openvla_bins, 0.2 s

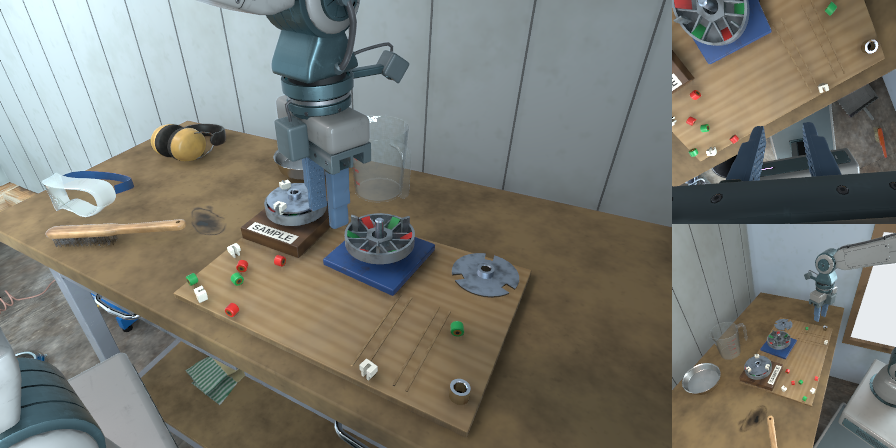R -10 -19 526, 6 82 57, 54 46 -71, 36. Camera 1371, -6 -82 -57

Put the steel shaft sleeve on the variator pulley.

154 158 127 128 133 133 83
